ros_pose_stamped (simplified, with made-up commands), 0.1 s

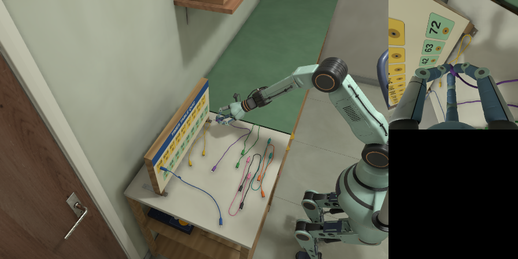R 663 -35 99, 73 26 -63, -65 2 -76, 10, tips 0 -15 147, 12 3 144, -12 1 145. Base. Camera 259 963 1198, 33 -59 -73, -90 -43 -6
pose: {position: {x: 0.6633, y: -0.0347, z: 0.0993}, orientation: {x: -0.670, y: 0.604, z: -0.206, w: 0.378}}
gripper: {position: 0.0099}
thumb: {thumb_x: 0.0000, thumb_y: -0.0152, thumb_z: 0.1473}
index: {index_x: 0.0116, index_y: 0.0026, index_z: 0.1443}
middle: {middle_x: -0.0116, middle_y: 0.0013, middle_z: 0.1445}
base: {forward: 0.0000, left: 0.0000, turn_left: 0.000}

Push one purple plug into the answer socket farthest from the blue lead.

pose: {position: {x: 0.6733, y: -0.0610, z: 0.1032}, orientation: {x: -0.625, y: 0.655, z: -0.221, w: 0.363}}
gripper: {position: 0.0000}
thumb: {thumb_x: 0.0000, thumb_y: -0.0153, thumb_z: 0.1474}
index: {index_x: -0.0034, index_y: 0.0000, index_z: 0.1368}
middle: {middle_x: 0.0034, middle_y: 0.0005, middle_z: 0.1375}
base: {forward: 0.0002, left: 0.0000, turn_left: 0.000}
